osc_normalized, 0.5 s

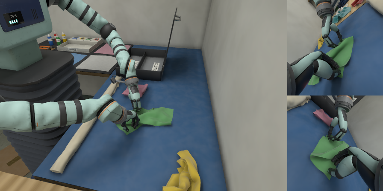R 482 -66 12, 2 3 -100, 50 87 3, 19, tips 13 26 103, 18 58 106, 4 57 105. L 467 55 12, 3 -4 -100, -64 76 -5, 0, tips 13 -35 103, 17 -46 104, 3 -48 104. Base. Camera 662 -528 527, -21 79 -58, 97 25 0

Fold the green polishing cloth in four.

[0.002, 0.004, 0.001, 0.000, 0.000, 0.000, 0.85, 0.007, 0.055, -0.010, -0.006, -0.036, -0.010, 0.000, -0.029, -0.007, -0.001, -0.002, 0.001, 0.000, 0.000, 0.000, 1.00, 0.000, 0.000, 0.000, 0.000, 0.000, 0.000, 0.000, 0.000, 0.000, 0.000, 0.000, 0.000]
